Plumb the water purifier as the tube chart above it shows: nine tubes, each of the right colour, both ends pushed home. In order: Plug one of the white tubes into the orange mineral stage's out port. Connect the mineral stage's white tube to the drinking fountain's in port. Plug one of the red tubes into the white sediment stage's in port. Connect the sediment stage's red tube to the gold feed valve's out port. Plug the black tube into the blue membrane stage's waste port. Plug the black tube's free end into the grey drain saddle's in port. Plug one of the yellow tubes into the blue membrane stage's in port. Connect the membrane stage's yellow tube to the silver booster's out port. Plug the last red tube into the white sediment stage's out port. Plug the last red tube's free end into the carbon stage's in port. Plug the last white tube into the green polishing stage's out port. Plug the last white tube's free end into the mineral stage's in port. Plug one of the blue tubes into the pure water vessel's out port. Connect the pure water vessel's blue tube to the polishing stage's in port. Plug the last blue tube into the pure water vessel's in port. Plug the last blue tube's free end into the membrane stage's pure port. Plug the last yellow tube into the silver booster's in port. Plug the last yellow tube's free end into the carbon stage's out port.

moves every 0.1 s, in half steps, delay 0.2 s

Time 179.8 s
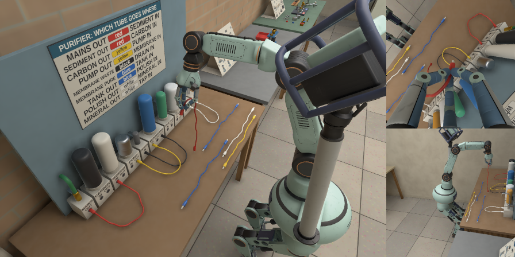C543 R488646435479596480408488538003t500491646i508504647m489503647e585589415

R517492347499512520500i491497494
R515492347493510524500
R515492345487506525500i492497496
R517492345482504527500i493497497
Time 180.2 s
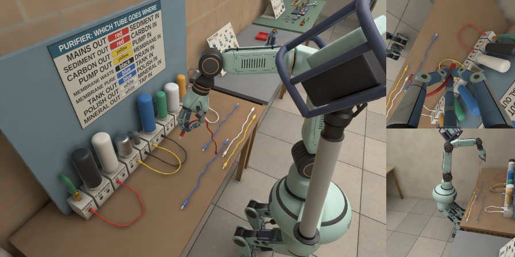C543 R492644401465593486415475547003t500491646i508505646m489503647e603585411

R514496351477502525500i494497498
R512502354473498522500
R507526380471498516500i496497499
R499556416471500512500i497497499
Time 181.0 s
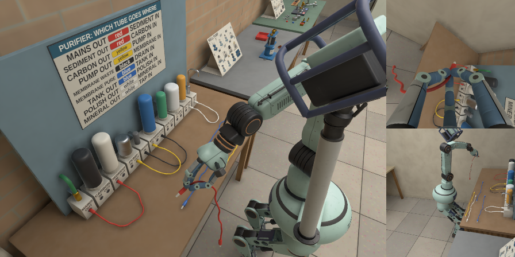C543 R495654352441572464426469560003t500491647i507504647m489503647e606586415

R451608547482538505500
R436590565485542511500
R427576578491544516500i499500500
R423572588497546518500i497500501
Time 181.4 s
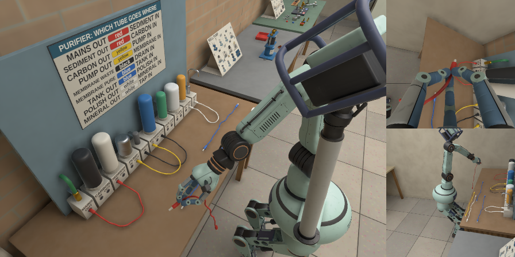C543 R487679357433566466441480578005t500491646i510505646m489504647e594587409

R421568588505546520500i495500501
R419568586511546523500i495500501
R419568586519546525500i495500500
R419568586525546525500i497499499
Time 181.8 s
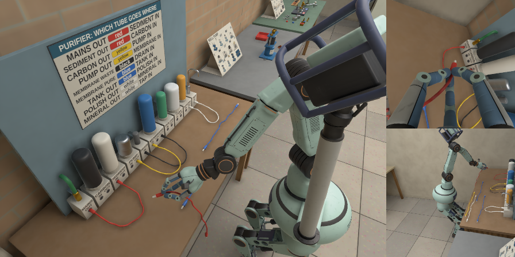C543 R471694374417555488472478593004t500492646i509505647m489504647e575592404

R419568582527546526500i500499498
R419568580529546526500i501500498
R426570574527542522500i501500499
R432568562521532517500
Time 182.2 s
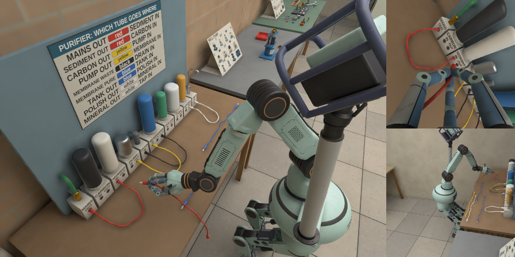C543 R454707392410537523508462592004t500492646i507505648m488505648e550608397

R441564551513520513500
R452558539508510506500
R462546530
R475532521
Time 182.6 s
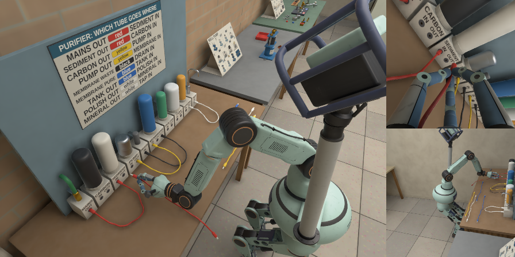C543 R438721406414520548534452581004t500492646i509506647m489505648e530634393

R487520511
hold
hold
hold
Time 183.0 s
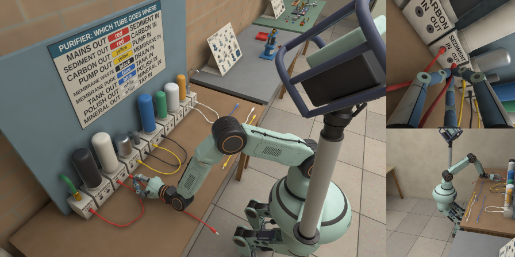C543 R434727410415519549535451580004t500492646i509506647m489505648e527639393

hold
hold
hold
R492508504
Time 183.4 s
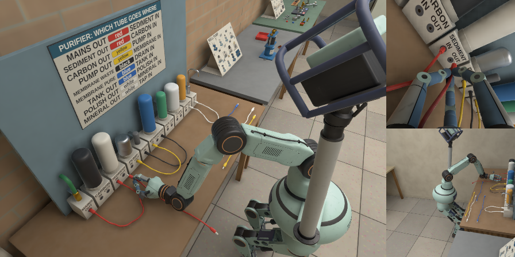C543 R434727410415519549535451580004t500492646i509506647m489505648e527639394

R484516505
R482520505
R484516505
R492512504
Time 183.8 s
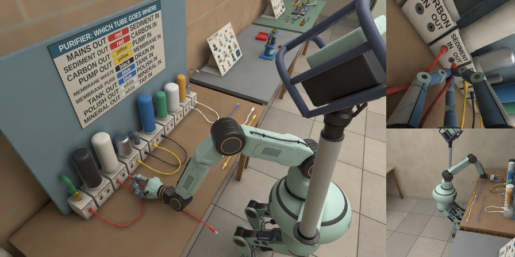C543 R431729411415519549535451580004t500492646i509506647m489505648e526642394

hold
hold
hold
R498500498
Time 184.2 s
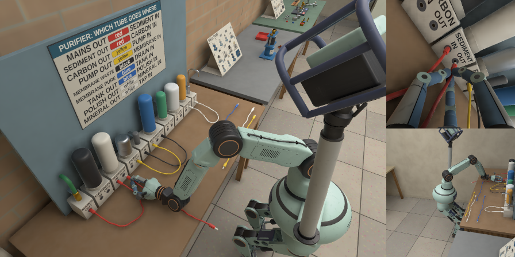C543 R430731411415519549535451580004t500492646i509506647m489505648e525644394

R496500498
R494500500
R492502504
R490502507
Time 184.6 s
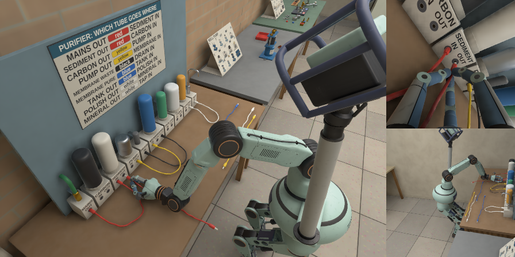C543 R429731411415519549535451580004t500492646i509506647m489505648e525644394

R489500509
R487500511
R487500511
R483500513
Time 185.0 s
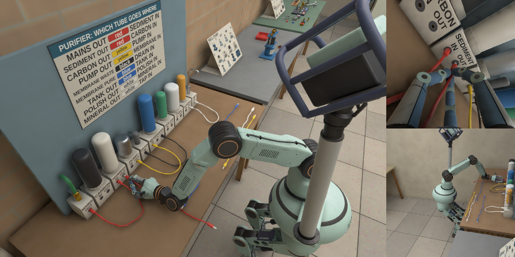C543 R428732412415519549535451580004t500492646i509506647m489505648e525645395

R477498515i499498500
R475500515
R475500515i497498500
R475500515t500502499i495498499m508499498
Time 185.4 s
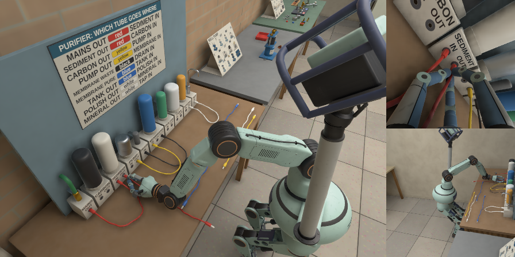C543 R425731414415519549535451580004t500492646i510505647m490504646e524646396

R475500515t500504499i494498498m511498498
R475502515t500506499i492498497m512500498
Rt500508498i490499496m513501498
R485500509t500509497i489499495m514502497
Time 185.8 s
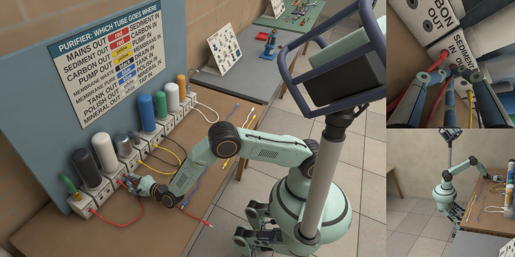C543 R424731415415519549535451580004t500492646i511505647m491503646e524647396

R494500506t500509495i487498494m516501496
R500500502
R504500500t500500498i497498498m505497497
R502500500t500500498i495497497m506496495
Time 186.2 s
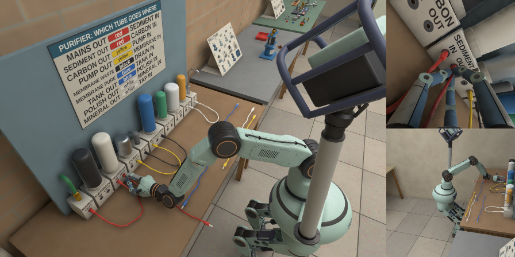C543 R424731414415519549535451580003t500494647i510506648m491505647e524647396

Ri493497496m505496495
Rt500502500i490497495m504498498
Ri488498494m503499499
Ri486498494
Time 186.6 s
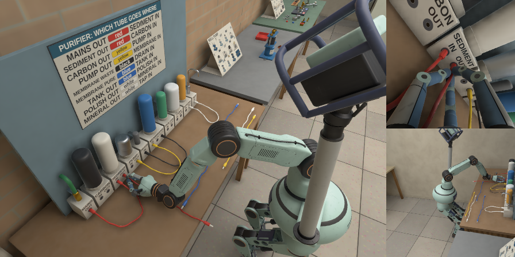C543 R425731415415519549535451580003t500492646i511505647m492504646e524646396

Rt500501499i485497493
Rt500488500i502505499m492505500
Ri507507500
Rt500489500i507505499m492506500
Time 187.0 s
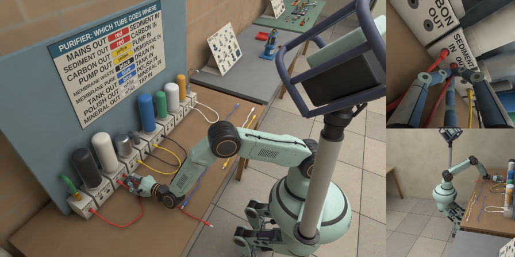C543 R425731414415519549535451580005t500490646i509506647m489505647e524646396

Ri509503500
Ri505500500
Ri502500501m499501500
Rt500498501
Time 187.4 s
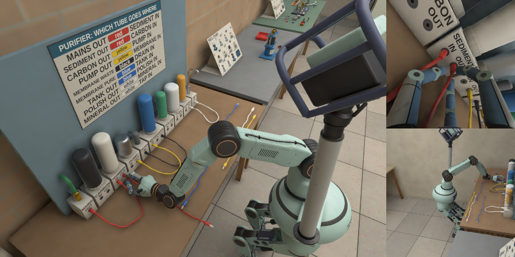C543 R425731415415519549535451580025t500481646i518511646m482510647e524646396

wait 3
R506490494
R513476491
R519460489498496496500
R523452489495492488500
